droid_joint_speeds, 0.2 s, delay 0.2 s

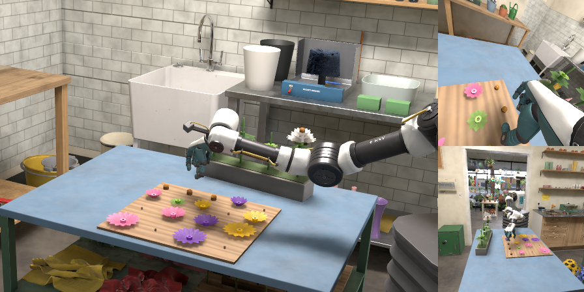R joints 43 38 55 0 -75 63, 530 -660 987, 18 2 -98, 16 -99 1, 37, tips 15 11 113, 15 82 114, 7 43 74, -10 40 66, -22 39 60. Torso joints 391. Base. Camera 906 1155 1702, -23 -92 -32, -97 22 6

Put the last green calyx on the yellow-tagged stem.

[0.18, -0.14, -0.36, -0.08, 0.26, -0.16, 0.62, 0.000, 0.000, 0.000, 0.000, 0.000, 0.000, 0.000, 0.000, 0.000, 0.000, 0.000, 0.000, 0.000, 0.000, 0.000, 0.000, 0.000, 0.000, 0.00]
